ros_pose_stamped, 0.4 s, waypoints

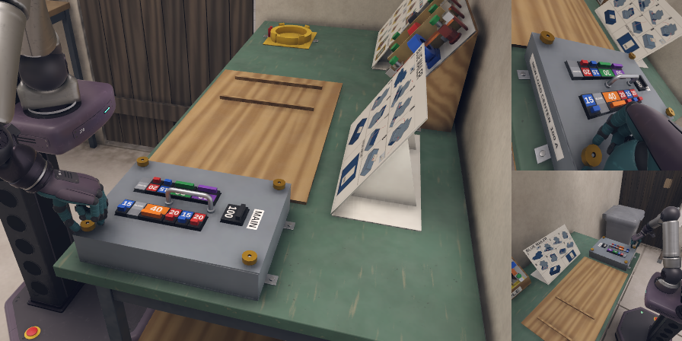R 365 -345 88, 1 0 -100, 77 64 1, 17, tips 15 25 124, 15 70 125, 6 44 73, -10 40 64, -22 40 57. Base. Camera 844 -919 672, -21 80 -56, 96 26 1
pose: {position: {x: 0.3651, y: -0.3451, z: 0.0875}, orientation: {x: 0.423, y: 0.906, z: 0.003, w: 0.002}}
gripper: {position: 0.0167}
thumb: {thumb_x: 0.0153, thumb_y: 0.0249, thumb_z: 0.1240}
index: {index_x: 0.0149, index_y: 0.0695, index_z: 0.1252}
middle: {middle_x: 0.0064, middle_y: 0.0437, middle_z: 0.0726}
ring: {ring_x: -0.0099, ring_y: 0.0403, ring_z: 0.0642}
little: {little_x: -0.0219, little_y: 0.0401, little_z: 0.0573}
base: {forward: 0.0000, left: 0.0000, turn_left: 0.000}

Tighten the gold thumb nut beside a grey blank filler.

pose: {position: {x: 0.3654, y: -0.3451, z: 0.0877}, orientation: {x: 0.423, y: 0.906, z: 0.003, w: 0.002}}
gripper: {position: 0.0249}
thumb: {thumb_x: 0.0151, thumb_y: 0.0189, thumb_z: 0.1240}
index: {index_x: 0.0149, index_y: 0.0744, index_z: 0.1252}
middle: {middle_x: 0.0064, middle_y: 0.0437, middle_z: 0.0746}
ring: {ring_x: -0.0099, ring_y: 0.0400, ring_z: 0.0657}
little: {little_x: -0.0210, little_y: 0.0388, little_z: 0.0593}
